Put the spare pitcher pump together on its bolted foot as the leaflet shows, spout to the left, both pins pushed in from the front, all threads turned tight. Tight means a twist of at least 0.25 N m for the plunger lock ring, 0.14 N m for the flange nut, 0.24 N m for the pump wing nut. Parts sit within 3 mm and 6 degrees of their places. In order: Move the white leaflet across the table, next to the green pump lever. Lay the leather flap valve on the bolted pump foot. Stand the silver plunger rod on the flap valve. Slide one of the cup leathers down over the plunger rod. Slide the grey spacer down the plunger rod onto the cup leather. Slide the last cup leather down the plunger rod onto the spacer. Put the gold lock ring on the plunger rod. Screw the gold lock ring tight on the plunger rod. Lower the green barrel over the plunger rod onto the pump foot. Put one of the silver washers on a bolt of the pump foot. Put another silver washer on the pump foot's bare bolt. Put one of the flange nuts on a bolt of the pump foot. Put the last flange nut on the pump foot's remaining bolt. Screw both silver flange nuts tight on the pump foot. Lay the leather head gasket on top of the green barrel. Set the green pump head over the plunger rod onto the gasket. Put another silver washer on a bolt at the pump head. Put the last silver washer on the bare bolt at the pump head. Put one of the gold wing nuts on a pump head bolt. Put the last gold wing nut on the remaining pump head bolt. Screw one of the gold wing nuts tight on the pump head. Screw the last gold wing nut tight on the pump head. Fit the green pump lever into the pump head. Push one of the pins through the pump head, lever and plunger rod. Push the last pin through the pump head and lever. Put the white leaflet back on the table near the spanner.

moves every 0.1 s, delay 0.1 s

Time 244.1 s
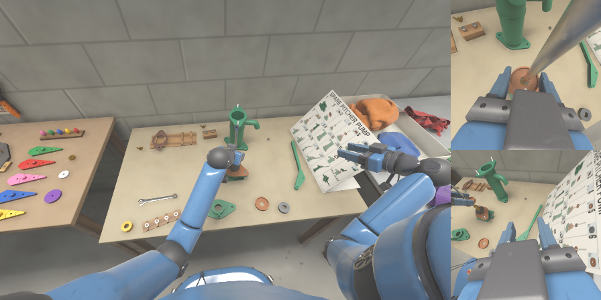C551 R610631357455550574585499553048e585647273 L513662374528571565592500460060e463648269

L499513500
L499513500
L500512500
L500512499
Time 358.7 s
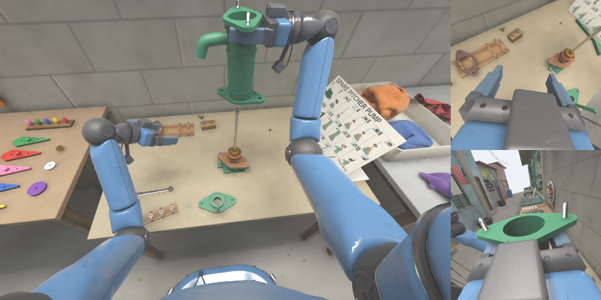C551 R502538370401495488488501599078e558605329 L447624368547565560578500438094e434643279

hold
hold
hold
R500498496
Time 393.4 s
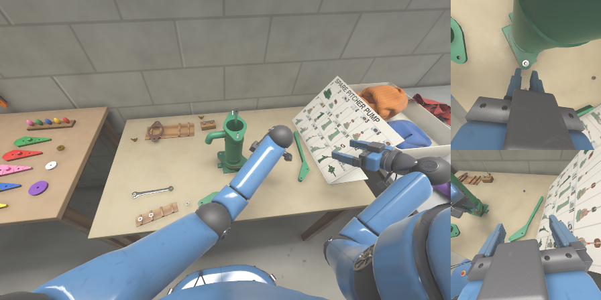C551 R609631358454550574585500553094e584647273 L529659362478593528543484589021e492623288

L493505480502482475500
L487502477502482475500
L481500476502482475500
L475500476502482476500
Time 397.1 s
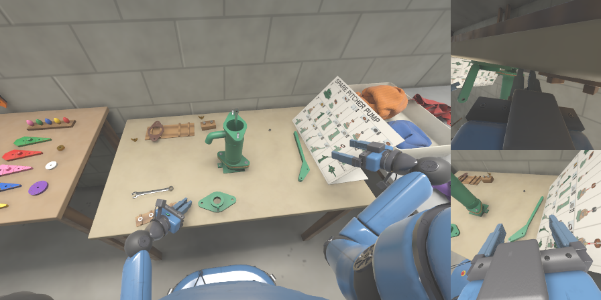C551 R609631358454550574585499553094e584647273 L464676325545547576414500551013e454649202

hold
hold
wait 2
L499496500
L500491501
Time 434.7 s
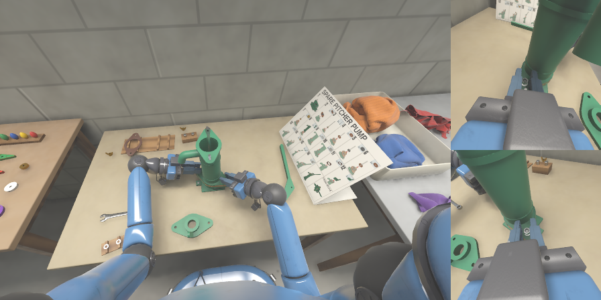C551 R499662345428548551558501582019e557655237 L475661356591534524526500403019e439649268

R499499497501463500500 L499499502500463500500
R499499497500463500500 L499499502500463499500
R500500497499464500495 L498500502500465499495
R500500498499470500500 L498500501501471500500
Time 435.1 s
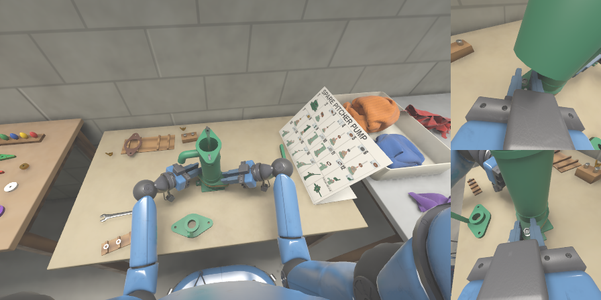C551 R499661343412547499498500600019e553654267 L474661357560535572577499437019e447656236

R500499499500479500500 L498499500501479500500
R500500499500489500500 L499499500501489500500
R500500499500498499500 L500500500500498500495
R500500501500508499495 L501501500499508500500
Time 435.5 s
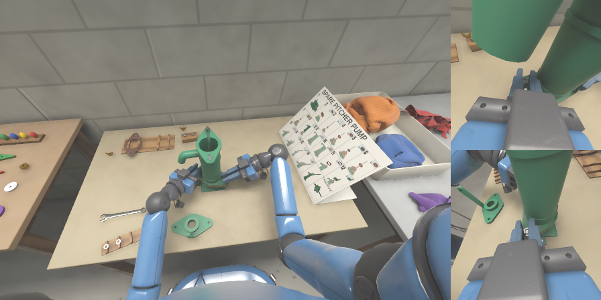C551 R499661343414547481478500598014e553651276 L474661357544534583588500453013e447655229

R500500502500517500500 L501501500500516500500
R499501503500527500500 L502502500500525500500
R500501504500534500500 L502502499500533500497
R500501504500536500497 L502502499500537500497
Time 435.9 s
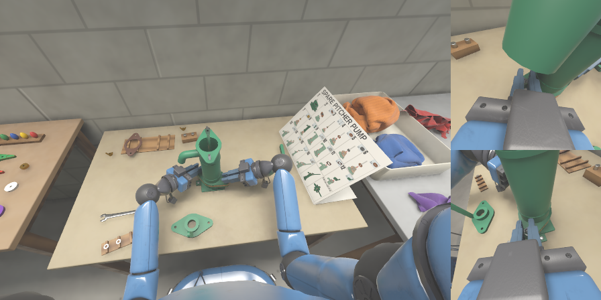C551 R499661344412547508510500600012e553654265 L474661357567534566570499429012e446656238

R500501504499537500497 L502502499500537501497
R501502504499537500497 L502502498500536501497
R501502503500535500510 L501501498500535500510
R501501502500528500507 L500501498500529500507
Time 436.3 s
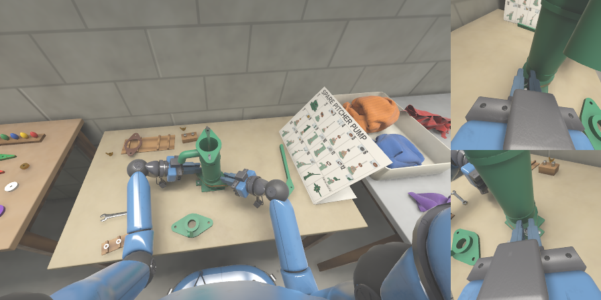C551 R499661345431547554562500579012e555655240 L475661356592534520521500402012e440651264

R501501501500520500500 L500500499500520500500
R500501500500510501500 L500500500500510500500
R500498500500503501500
hold
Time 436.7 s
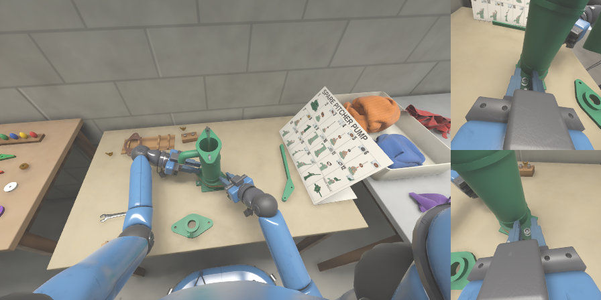C551 R500662345446547570580500561020e561654232 L475661355594533495495500400020e437644280

hold
hold
hold
hold
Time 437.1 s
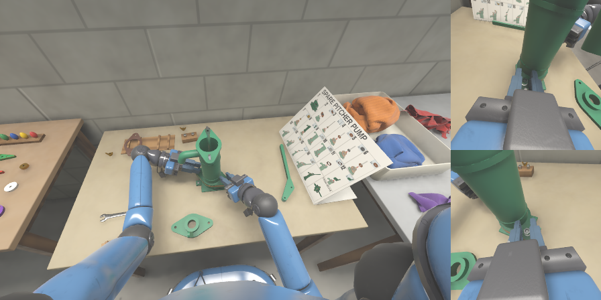C551 R500661345447547570580500560019e561654232 L475661355594533495495500400019e437644280

R500500499
hold
hold
hold
R499500500500492500500 L500500501500493500500
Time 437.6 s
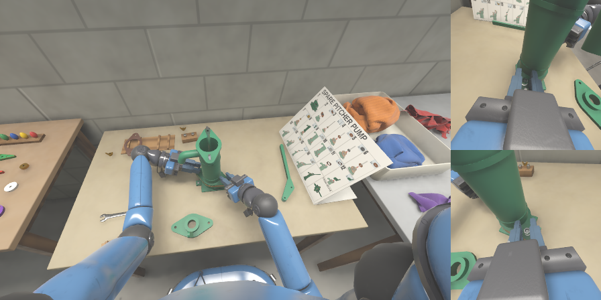C551 R500661345447547570580500560019e561654232 L475661355594533495495500400019e437644280

R499501499499483500500 L500500501500483501500
R499500499499474500500 L500500502500474501500
R498500498500467500500 L500500502500467500500
R498499498501463500500 L500500502500463499500
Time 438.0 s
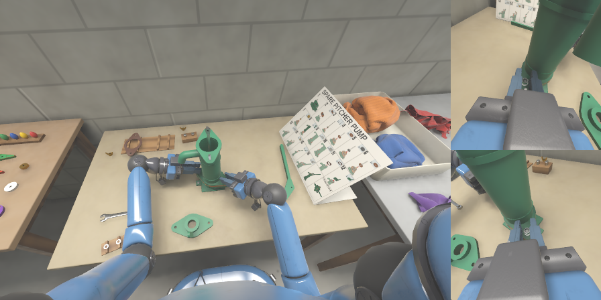C551 R499662345428548551558501582019e556655237 L475661356591535523525500403019e439649268

R499499497500463500500 L499500502500463500500
R500499497500463500500 L499500503500463500500
R500499497500464500495 L498500502501464500495
R500500498499471500500 L498499501501471500500
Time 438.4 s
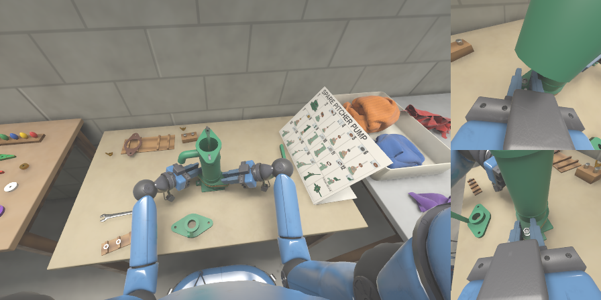C551 R499661343412547499498499600019e553654266 L474661357559535573578500437019e447656236

R500500498499479499500 L498499500501480500500
R500500499500489499500 L499500500501489500495
R500500500500498500500 L500500500500498499495
R499500500500507500500 L501501500500507500500
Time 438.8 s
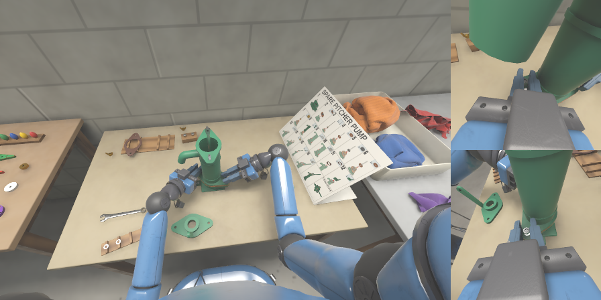C551 R499661343414547482479500598019e553652276 L474661357545534583588500452013e447655230

R499500501500516500500 L501501500500516500500
R500500502500527500496 L502501499499526500497
R500500503500534500495 L502501499500534500497
R500501504500536500500 L502501498501537500497
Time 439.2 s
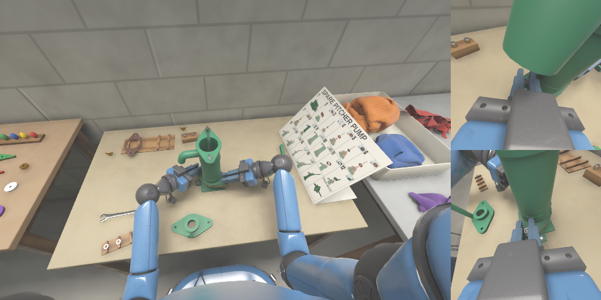C551 R499661343412547509510500600013e553654264 L474661357567534566570499429012e446656238

R501501504499536500500 L502501498501537500497
R501501504499536500497 L502501498500536501505
R502501503500535500507 L501501498500535501510
R502501502500529500500 L500501498500529500507
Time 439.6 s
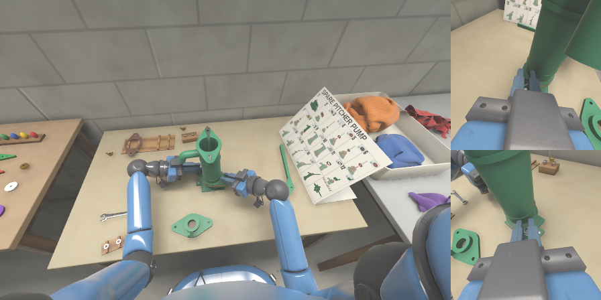C551 R499662345431547554562500579012e555655240 L475661356592534519521500402012e440651264

R501500501500520500500 L500500499500520500500
R500498500500510500500 L500499500501510500500
R500498499500502501500 L500499500501502501500
R499500499500493500500 L500500500500492501500
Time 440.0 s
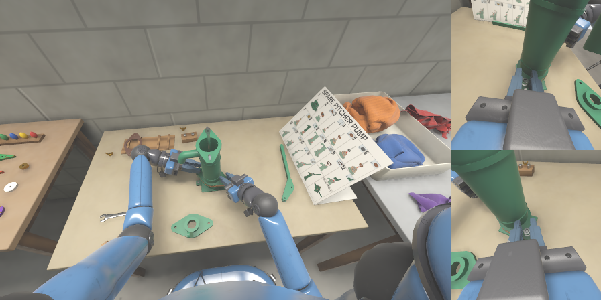C551 R500661345446547570579500561019e560654232 L475661355594533495495500400019e437644280

R499501499500484500500 L500500501500483500500
R498500499500474500500 L500500502500474500500
R498500498500466500500 L500500503500467500500
R498499497500463500500 L499500502500463500500
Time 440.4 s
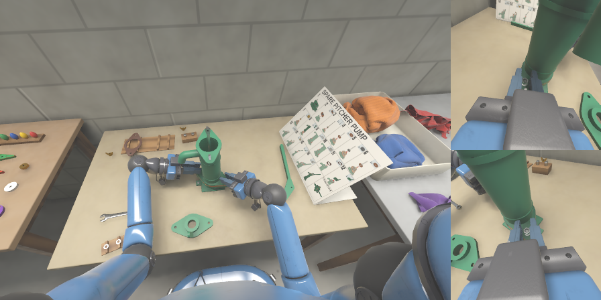C551 R499662345425547546552500585019e555655241 L475661356589534530532500405019e441652261

R499499497500463500500 L499500502500463500500
R499499497500463500500 L499500502500463499500
R500499497499464500495 L498500502500464499495
R500500498499470500500 L498499501501471500500
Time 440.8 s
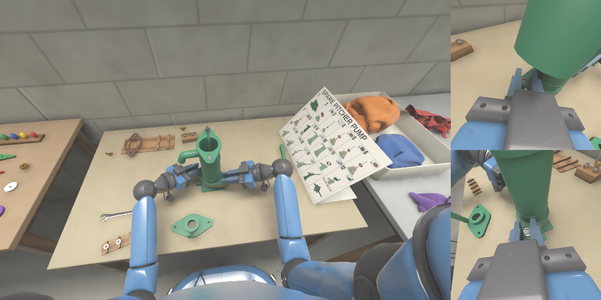C551 R499661343412547499499500600019e553654266 L474661357559535573578499437019e447656236

R500500499500479500500 L498499501501479500500
R500500499500489499500 L499499500501489500500
R500500500500498499495 L500500499500498500495
R500500501500508499500 L501501500500508500500
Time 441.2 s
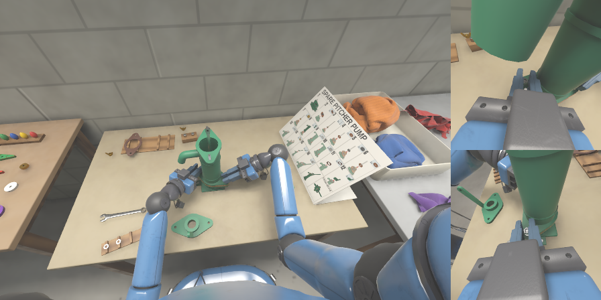C551 R499661343414547481478500598013e553652276 L474661357544534583588500453013e447655229

R500500502500517500500 L501501500500516500500
R499500503500526500500 L502502500499526500500
R500501504500533499497 L503502499500534500497
R500501504500537500497 L503502499500536500497
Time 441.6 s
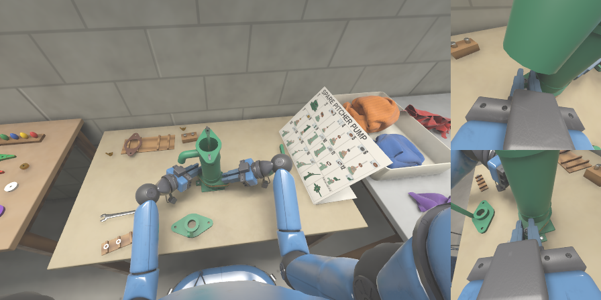C551 R499661344412547508509500600012e553654265 L474661357567534566570499429012e446656238

R500501504500537500497 L502502499500537501497
R501501504499537500497 L502502498501537501497
R501501503499535500510 L501501498500535500507
R501501502500528500507 L500501498500529500500
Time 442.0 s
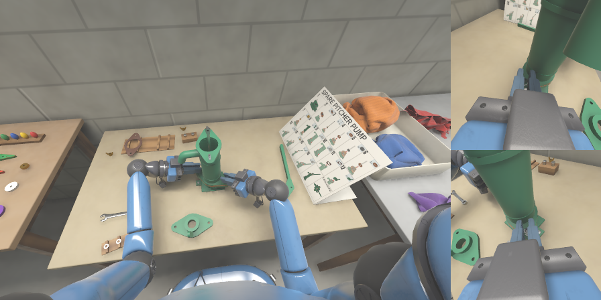C551 R499662345431548555562500578012e555655240 L475661356592534520521500402012e440651264

R501501501500520501500 L500501499500521500500
R501500501500510501500 L500499500501510500500
R500500500500501500500
R499500499500492500500 L500500500500492501500
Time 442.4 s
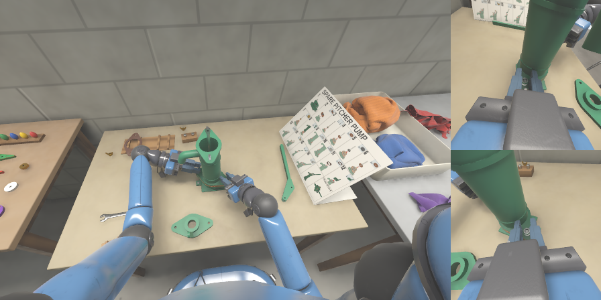C551 R500661345446547570579500561019e561654232 L475661355594533495495500400019e437644279

R498501499499484500500 L500500501500483500500
R498500499499474500500 L500500502500474500500
R498500498500466500500 L500500503500467500500
R498499497500463500500 L500500503500464500500
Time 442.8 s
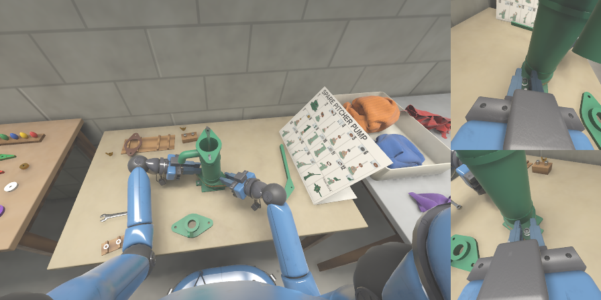C551 R499662345425547546552500586019e555655242 L475661356589534530532500405019e441652261

R499499497500463500500 L499500502500463500500
R500499497500463500500 L499500502500463499500
R500500497499464500495 L498499502500464499495
R500500497499470500500 L498499501500471500500
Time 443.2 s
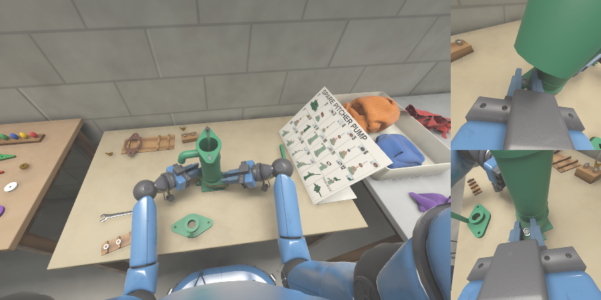C551 R499661344412547505505499600019e553655260 L474662357564535568573499432019e446655241

R500500498500479500500 L498499500501479500500
R499500499500489499500 L499500500501489500500
R500500500500498499496 L500500500500498500500
R500500501500508499500 L501501500500507500495
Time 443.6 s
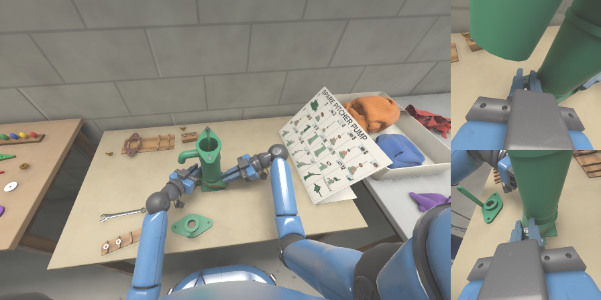C551 R499661343414547481479500598013e553652276 L474661357545534583588500453014e447655230

R499500502500517500496 L501501500500516500500
R499501503500526500500 L502502500499526500500
R499501504500533500500 L503502499500534500500
R500501504499537500500 L502502499500537500497
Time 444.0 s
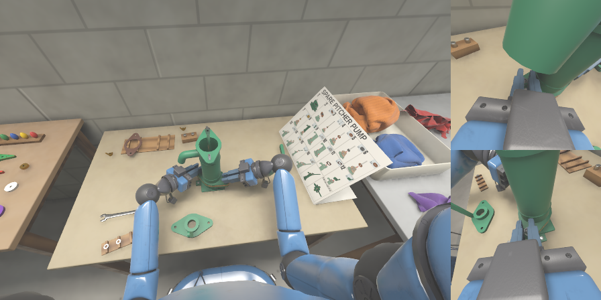C551 R499661344413547514516500599012e553655259 L474661357572534561565499424012e445655244

R500501504499537500500 L502501499500537500497
R500502504499536500500 L502501498501536501497
R501502503500535500510 L501501498501535501507
R501501502500528500507 L501501498500529500500
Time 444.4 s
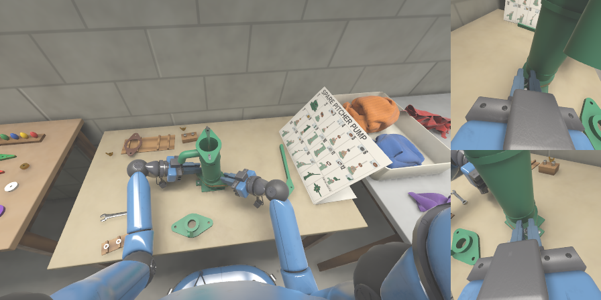C551 R500661345435547559567499574012e557655236 L475661356593534513514500401012e439649271

R501501502500519501500 L500500499500520500500
R500500501500510501500 L500500500500510500500
hold
hold
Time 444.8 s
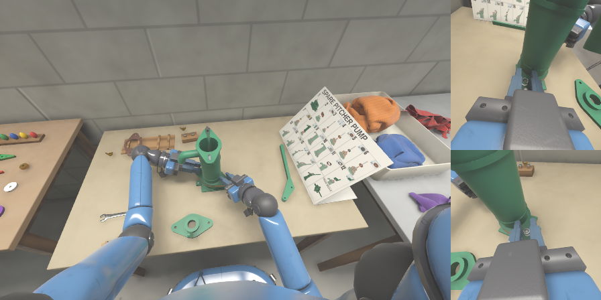C551 R500662345446547570579500561019e560654232 L475661355594533495495500400019e437644280

R500500499500500500500
L500500500
hold
hold
hold
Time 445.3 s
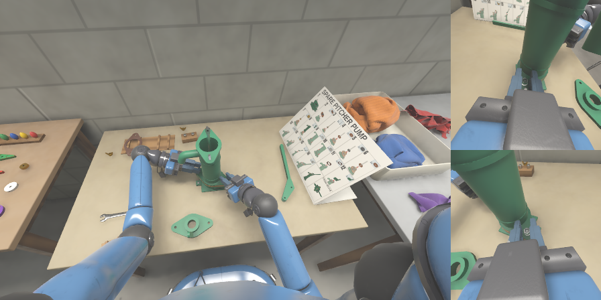C551 R500662345446547570580500561019e561654232 L475661355594534496495500400019e437644280

R499500499500492500500 L500500500500493500500
R499500499499483500500 L500500501500484500500
R499500499499474500500 L500500502500474500500
R498500498500467500500 L500500502500466500500
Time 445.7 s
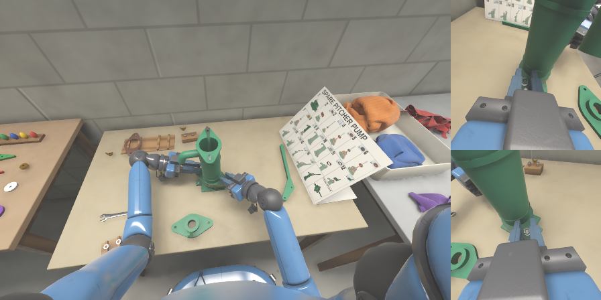C551 R499662345431548555563501578019e556655237 L475661356592534517519500402019e439649268

R498499497501464500500 L500500502500463500500
R499499497500463500500 L499500503500463500500
R499499497499463500500 L499500503500463500500
R500499498499464500495 L498500502500464500495
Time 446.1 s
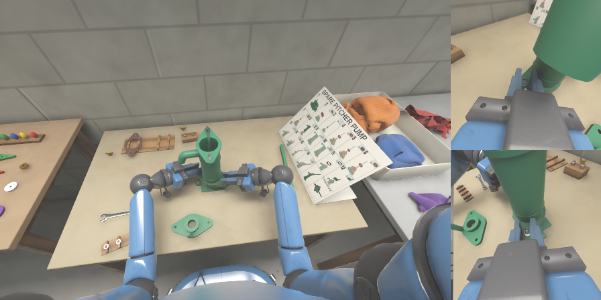C551 R499662344413547517519500598019e553655253 L474661357573535559563500423019e444655248

R500500498500470500500 L497499500501471499500
R500500498500479500500 L498499500501480499500
R500500499500489499500 L500500500500489500500
R500500500500498499495 L500500500500498500500
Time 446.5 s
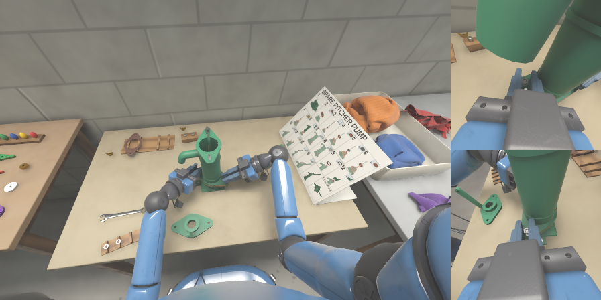C551 R499661343413546482480500598014e553652274 L474661357545534582588499452016e447655230

R500500501500508500500 L500501500500508500495
R500500502500517500500 L501501500500516500500
R500501503500526499500 L502501500500525501500
R500501504500533499497 L502501499500533501500
